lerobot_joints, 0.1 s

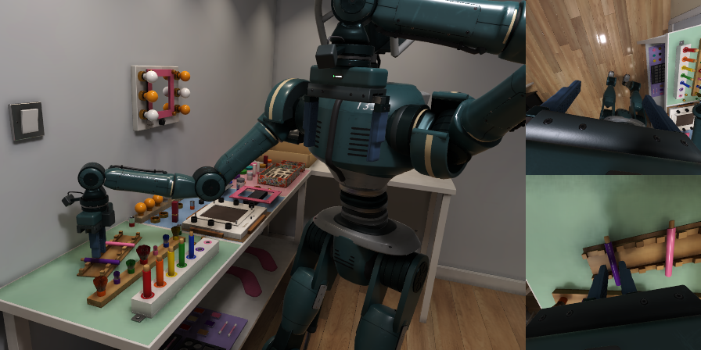R joints 42 17 21 56 0 -101 22, 525 -455 49, -1 3 -100, -75 -66 -1, 20. L joints 133 43 -102 107 -55 98 -117, 379 173 438, 0 0 -100, 0 -100 0, 110. Torso joints 457. Base. Camera 894 518 556, -68 -68 -27, -71 70 5
{"right_j1.pos": 41.7, "right_j2.pos": 17.1, "right_j3.pos": 20.7, "right_j4.pos": 55.7, "right_j5.pos": -0.4, "right_j6.pos": -101.3, "right_j7.pos": 21.9, "right_grip.pos": 19, "left_j1.pos": 133.0, "left_j2.pos": 43.2, "left_j3.pos": -102.4, "left_j4.pos": 106.6, "left_j5.pos": -55.5, "left_j6.pos": 98.3, "left_j7.pos": -117.5, "left_grip.pos": 100, "t1.pos": 456.5, "forward.pos": 0.0, "left.pos": 0.0, "turn_left.pos": 0.0}

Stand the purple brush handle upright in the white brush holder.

{"right_j1.pos": 41.2, "right_j2.pos": 17.0, "right_j3.pos": 20.8, "right_j4.pos": 52.6, "right_j5.pos": -0.3, "right_j6.pos": -97.6, "right_j7.pos": 21.9, "right_grip.pos": 19, "left_j1.pos": 133.0, "left_j2.pos": 43.2, "left_j3.pos": -102.4, "left_j4.pos": 106.6, "left_j5.pos": -55.5, "left_j6.pos": 98.3, "left_j7.pos": -117.5, "left_grip.pos": 100, "t1.pos": 456.5, "forward.pos": -0.1, "left.pos": 0.1, "turn_left.pos": 0.0}
